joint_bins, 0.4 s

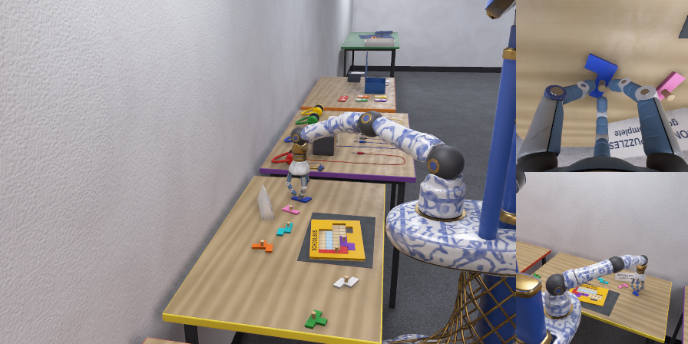R joints 49 76 41 47 -43 68 -78, 586 -352 38, 0 0 -100, 49 87 0, 24, tips 0 -20 146, 17 10 147, -17 10 146. Torso joints 551. Base. Camera 269 1596 899, 23 -90 -36, -97 -24 -3

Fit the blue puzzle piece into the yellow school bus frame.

127 131 127 126 128 126 128 15 128 133 128 124 126 128 132 125 128 128 128 128 128
